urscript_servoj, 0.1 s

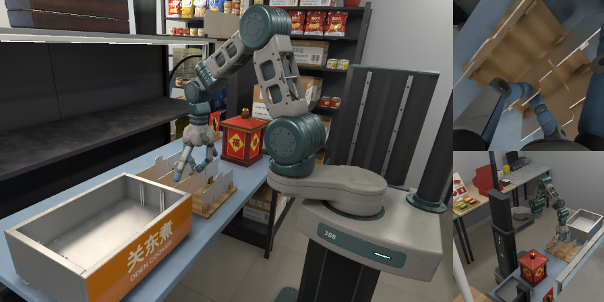R joints 62 38 18 117 0 44 -15, 86 -485 109, 1 0 -100, 11 -99 0, 0, tips 0 -5 156, 119 0 143, 0 9 156, -119 0 143. Torso joints 581. Base. Camera 762 57 521, -78 -50 -37, -55 83 5
servoj([1.0744, 0.6566, 0.3196, 2.0487, -0.0077, 0.7707, -0.2627])
rq_move(255)
set_thumb([0.000, -0.005, 0.156])
set_index([0.119, 0.000, 0.143])
set_middle([0.000, 0.009, 0.156])
set_ring([-0.119, 0.000, 0.143])
set_torso([0.581])
set_base([0.000, 0.000, 0.0000])

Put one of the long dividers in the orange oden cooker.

servoj([1.0763, 0.6545, 0.2351, 2.0119, -0.0091, 0.8908, -0.2607])
set_thumb([0.000, 0.021, 0.136])
set_index([0.112, 0.000, 0.148])
set_middle([0.000, -0.029, 0.123])
set_ring([-0.112, 0.000, 0.148])
set_base([0.000, 0.000, 0.0001])
